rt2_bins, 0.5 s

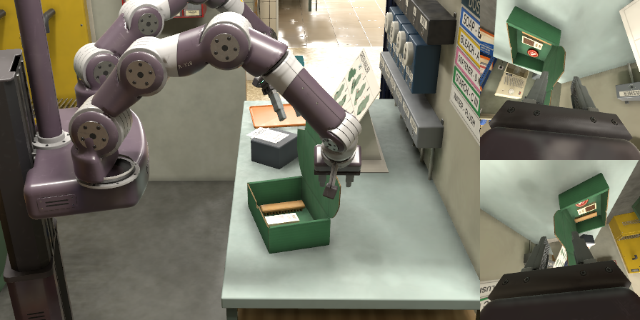R 549 -202 234, 19 58 -79, -95 30 -1, 46. L 560 194 234, 19 -59 -79, 96 30 1, 46. Base. Camera 102 -1389 909, 17 88 -44, 98 -21 -3

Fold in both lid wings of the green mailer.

0 133 132 129 121 128 134 131 130 130 128 134 132 123 130 128 128 128
